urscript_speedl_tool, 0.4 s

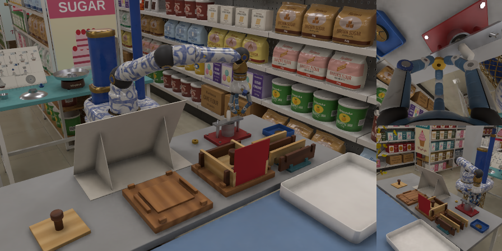R 227 574 1463, 1 100 2, -92 1 40, 24, tips 0 -20 146, 16 10 146, -18 10 146. Base. Camera 700, 0 41 91, 100 1 0

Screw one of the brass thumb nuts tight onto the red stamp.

speedl(in_tool([0.000, -0.001, 0.023, 0.00, 0.00, 0.00]), a=5)
rq_move(240)
set_thumb([0.000, 0.000, 0.000])
set_index([0.000, 0.000, 0.000])
set_middle([0.000, 0.000, 0.000])
set_base([0.000, 0.000, 0.000])
